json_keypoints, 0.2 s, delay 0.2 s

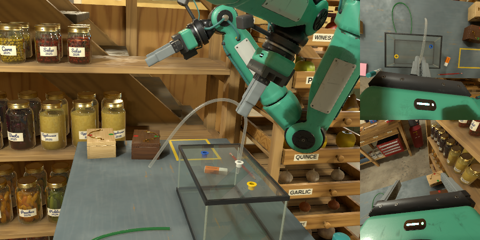R 564 -365 293, 85 14 -51, 13 -99 -5, 110. L 345 -134 234, 42 6 -90, 12 -99 -1, 5. Camera 438 537 414, 5 -95 -30, -100 -6 5
{"right": {"points": [461.5, -381.3, 353.2, 555.3, -300.6, 295.6, 572.2, -429.4, 289.6]}, "left": {"points": [294.0, -141.6, 342.8, 346.4, -146.7, 234.3, 343.4, -122.2, 234.5]}}

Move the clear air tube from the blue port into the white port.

{"right": {"points": [461.5, -381.3, 353.2, 555.3, -300.7, 295.5, 572.2, -429.4, 289.5]}, "left": {"points": [298.5, -141.5, 330.8, 348.2, -144.1, 221.1, 345.7, -124.3, 221.3]}}
